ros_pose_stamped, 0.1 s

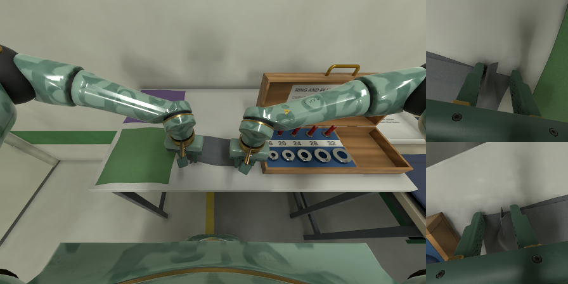R 377 -107 19, -2 0 -100, 11 99 0, 36. L 403 87 19, 0 0 -100, 12 99 0, 35. Base. Head 0 54. Camera 149 0 479, 58 0 -81, 0 -100 0
right_pose: {position: {x: 0.3770, y: -0.1070, z: 0.0193}, orientation: {x: -0.058, y: -0.998, z: 0.001, w: 0.010}}
right_gripper: {position: 0.0357}
left_pose: {position: {x: 0.4025, y: 0.0874, z: 0.0185}, orientation: {x: -0.060, y: -0.998, z: 0.000, w: 0.000}}
left_gripper: {position: 0.0355}
base: {forward: 0.0000, left: 0.0000, turn_left: 0.000}
head: {pan: 0.001, tilt: 0.949}

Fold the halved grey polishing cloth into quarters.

right_pose: {position: {x: 0.3775, y: -0.1070, z: 0.0258}, orientation: {x: -0.058, y: -0.998, z: 0.002, w: 0.010}}
left_pose: {position: {x: 0.4020, y: 0.0874, z: 0.0250}, orientation: {x: -0.061, y: -0.998, z: -0.001, w: 0.000}}
head: {pan: 0.002, tilt: 0.949}
